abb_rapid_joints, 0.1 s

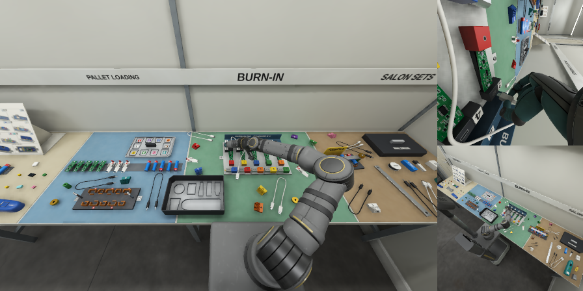R joints 51 69 65 100 -30 9 -104, 604 86 57, 72 0 -70, 1 100 1, 3, tips 15 28 90, 15 49 92, 6 37 53. Torso joints 547. Base. Head 0 48. Camera 19 158 698, 67 0 -74, 0 -100 0
MoveAbsJ [51.1,69.2,64.6,99.8,-29.8,8.7,-104.1], vmax, fine, tool0;
g_MoveTo 2.7;
Set_thumb [15.0,28.0,90.2];
Set_index [15.1,49.1,92.0];
Set_middle [5.5,37.5,53.0];
Set_torso [547.4];
Set_base [0.0,0.0,0.0];
Set_head [0.0,48.1];

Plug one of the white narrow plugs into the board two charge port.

MoveAbsJ [54.8,72.6,65.3,105.0,-34.2,-0.6,-108.9], vmax, fine, tool0;
g_MoveTo 0.0;
Set_thumb [15.9,42.3,82.1];
Set_index [18.4,34.2,82.3];
Set_middle [5.5,37.5,52.9];
Set_base [0.1,-0.1,0.0];
